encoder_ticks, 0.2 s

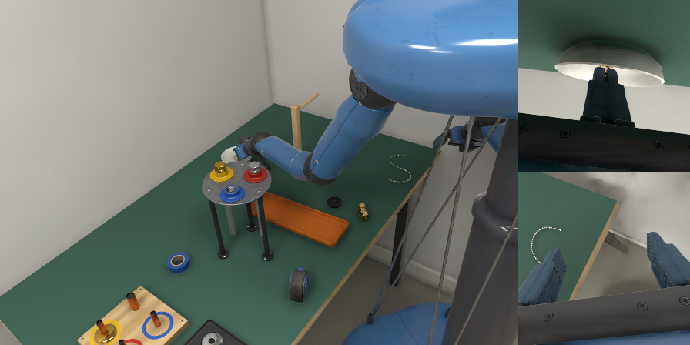R joints 4 -30 132 0 -62 -162, 391 -236 839, 64 -4 -77, -30 -93 -20, 94. L joints 17 24 59 -2 -32 3, 719 413 785, 74 25 -62, -31 95 0, 2. Torso joints 648. Camera -608 603 1686, 79 -15 -60, -26 -96 -11
2090,1705,3554,2048,1341,206,94,2239,2323,2724,2021,1686,2081,2,648

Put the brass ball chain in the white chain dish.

2091,1705,3561,2049,1333,205,94,2239,2321,2735,2022,1676,2080,0,639
